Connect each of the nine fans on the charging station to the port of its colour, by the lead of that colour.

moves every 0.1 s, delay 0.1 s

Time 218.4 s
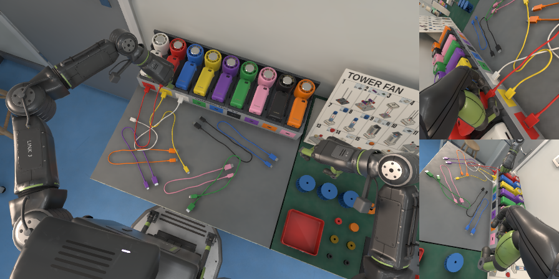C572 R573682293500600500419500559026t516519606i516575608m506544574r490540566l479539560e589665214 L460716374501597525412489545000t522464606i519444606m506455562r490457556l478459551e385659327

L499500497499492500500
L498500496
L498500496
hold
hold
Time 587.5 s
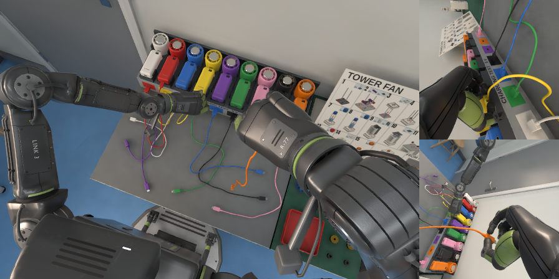C572 R524602289528585545415499553001t518535607i522557608m507545563r490543556l478542551e570615224 L490715359524568569406499534011t518472606i517434608m506457574r490459566l479461559e402629321

L501498505492500503500
L500498503495500502500
hold
Rt502511495
hold
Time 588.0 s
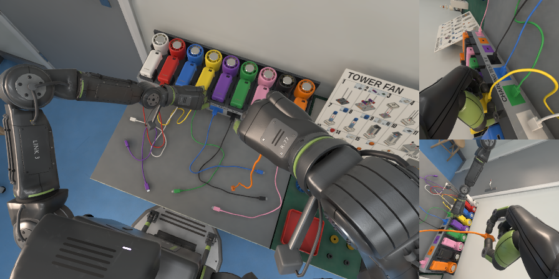C572 R524602289528585545415499553001t517535607i523557608m507545563r490543556l478542551e570615224 L490714360522574563406498535011t518472606i517434608m506457574r490459566l479461559e403628320

hold
hold
Lt500497500i501504500
Rt503511494 Lt500496499i501504499m500499500r500500499
Lt500498500i500502500r500501500
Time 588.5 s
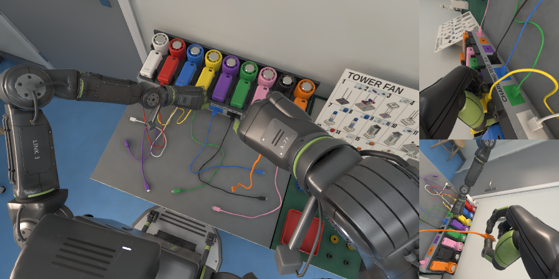C572 R524602289528585545415499553001t517535607i523557608m507545563r490543556l478542551e570615224 L490714360522574564406499535007t518469606i518437608m506457574r490459566l479461559e403628320

Lt500496498i500504498r500500499
Lt500500501i500502500r499500500
Lt500497499i501505499
Lt501490495i502511495m500500497r500500497l500499498
Lt501487493i502513493l501500497
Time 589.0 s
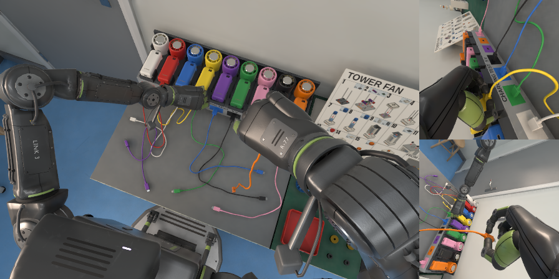C572 R524602289528585545415499553001t518535607i523557608m507545563r490543556l478542551e570615224 L490714360522574564406499535002t518466605i519441607m506456573r490460565l479461559e403628320

Rt504512494i498487491 Lt501488494m500500497l501499497
L499499500t502484492i503515491m500500497r500500497l501499498
Lt502484491i504516490m500500497l500500498
Ri502488492 L499499498t502482490i504518489m500500497r500500497l500500498
L498500496m500500497r500500497l500500498
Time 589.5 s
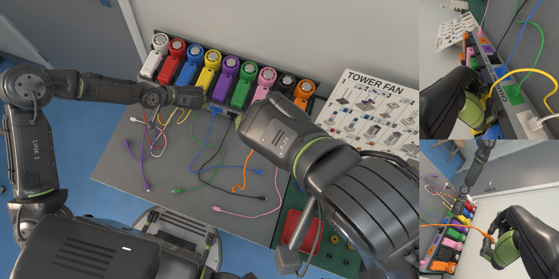C572 R524602289528585545415499553001t520535607i518557608m507545563r490543556l478542551e570615224 L490714360522574564406499535001t518465606i518441607m506456568r490460561l479460555e403628321

L498500496
Lt502482489m500500497r500499497l500499498
Rt501511495 L499499497
hold
Li504519487m500499498r499499499l500499499
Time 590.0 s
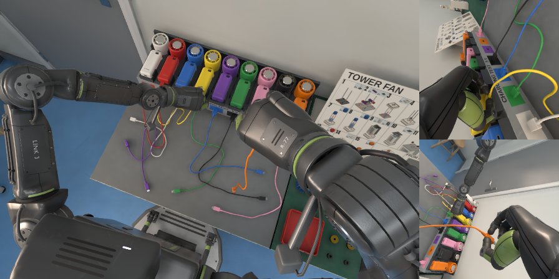C572 R524602289528585545415499553001t520535607i518557608m507545563r490543556l478542551e570615224 L490714360522574564406499534001t517465606i518441608m506456564r490459557l478459552e403627320

R501499497 L499499500
R503499495 L500499503
R505499494 L500499504r500498499
R505499494 L500499503t502484491i503516489r500499499
R505499495 L500499501t501493497i501507496
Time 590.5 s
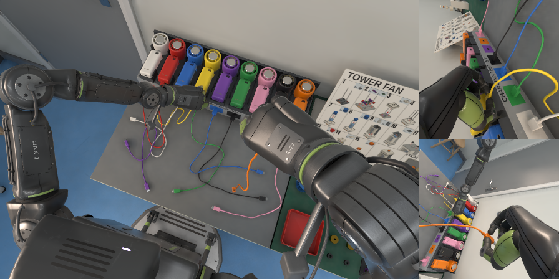C572 R526602286528585545415499553001t520535607i518557608m507545563r490543556l478542551e571616223 L490714360522574563406498535001t518465606i519441608m506455562r490457556l478458551e403628321

R505499495 L499499498t500501500i500499500r500501500
R505499495t500511495 Lt500503500i500497500
R505498494500500499500 L499499498t500506502i500495500
R505498493 Lt500510500i499491499m500501504r500502503l500501503
R504498493 Lt500507500i499493500m500501506r500501506
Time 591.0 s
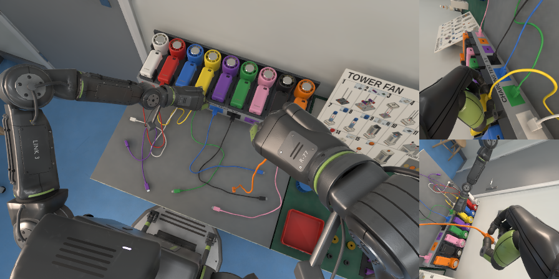C572 R530601284528585545415500553001t520535607i518558608m507545563r490543556l478542551e572617221 L490714360522574563406499535010t518471607i518435608m506456563r490459557l478459552e403627320

R504499494 L497494493i499496500m500500506r500501505l501503504
R505499495 L494488486m500500506l501501504
R505499494 L492483480499501500500m500500506r500500502l501501504e489484490
R504499494 L491480477498503500500t500499500i500501500r500500504l500500504
R502499496 L490479474495509503500t500497499i500503499l500500502
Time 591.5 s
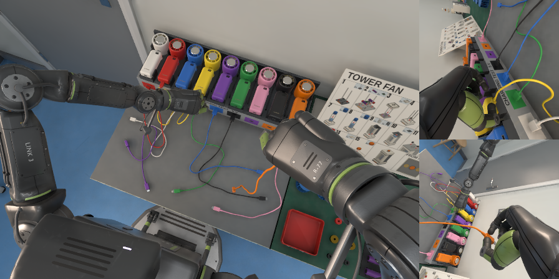C572 R533601281528585545415500553001t520535607i518558608m507545563r490543556l478542551e574619219 L487708352524575562407499537015t518475606i518432608m506456573r490460563l479461558e399621316

L489480473491516506500t500498500i500502500m500500501l500500501
L490483475488520508500t500496499i501504499m500500499e470514503
R498499500t499511495 L491487479487521508500t500499500i500501500m500500501r500500501e474527511
L490490482488521509500t500498499i500503499m500501500r500499500e484531514
L492491481489523510500t499501501i499499501m500500501r500500501e495528514
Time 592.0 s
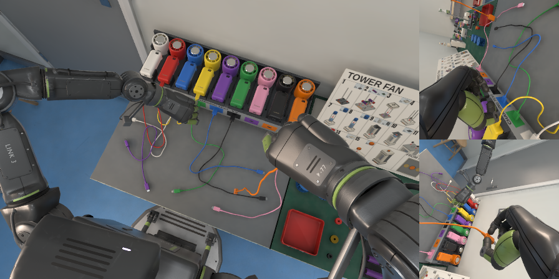C572 R533601281528585545415500553001t520535607i518558608m507545563r490543556l478542551e574619219 L483700338530589536426498568010t518471606i518435607m506457574r490460566l478461559e387628318

L494493479491523510500t500501501e507525514
L495495478492523510500t500501501e513522513
L495497479493523510500e518519512
L496498479494522510500e521518511
L497498482495518509500e520516509
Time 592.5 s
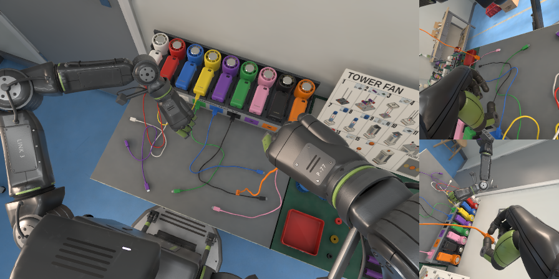C572 R533601281528585545415500553001t520535607i518558608m507545563r490543556l478542551e574619219 L480698325522597510463499593011t518472607i517434608m506456574r490460566l478461559e393640324

L497499487497513507500e516512506
L498499493498507503500e508507503
L499499497499502501500e504505502
Le501502501
L499500499500500500500
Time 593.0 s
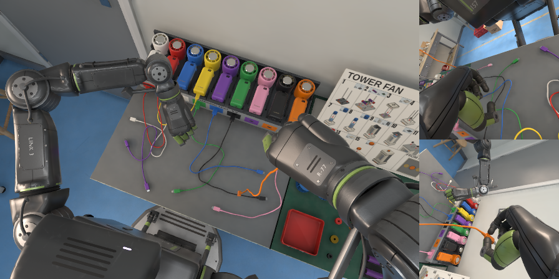C572 R533601281528585545415500553001t520535607i518558608m507545563r490543556l478542551e574619219 L480698322517598504475500597011t518472607i517434608m506456574r490460566l478461559e398643326

hold
hold
B500496500
Rt498511495i503488491 B499486500
B498472500
